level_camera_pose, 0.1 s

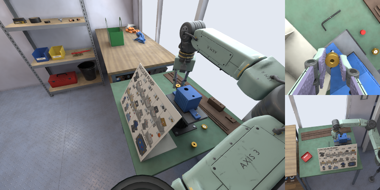R 187 364 489, 0 100 0, 94 0 -33, 24. Base. Head 0 42. Camera 586, 0 67 74, 100 0 0
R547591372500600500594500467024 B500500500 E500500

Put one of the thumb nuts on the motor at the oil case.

R547592372500600500594500467000
